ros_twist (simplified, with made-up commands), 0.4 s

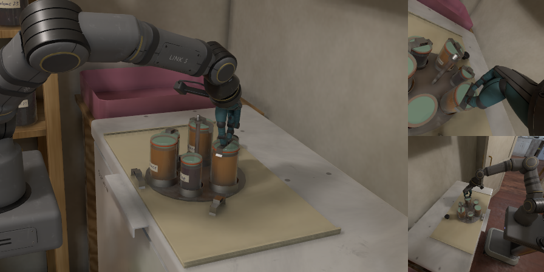R 540 -8 128, 0 0 -100, 78 63 0, 11, tips 13 22 105, 13 52 106, 5 38 53. Base. Camera 71 -927 562, 38 84 -39, 92 -39 5

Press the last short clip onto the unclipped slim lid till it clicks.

twist: {linear: {x: -0.032, y: -0.049, z: 0.060}, angular: {x: 0.00, y: 0.00, z: 0.03}}
gripper: {position: 0.019}
thumb: {thumb_x: 0.000, thumb_y: -0.009, thumb_z: 0.000}
index: {index_x: 0.000, index_y: 0.018, index_z: 0.000}
middle: {middle_x: 0.000, middle_y: -0.003, middle_z: 0.017}
cmd_vel: {linear: {x: 0.000, y: 0.000}, angular: {z: 0.000}}
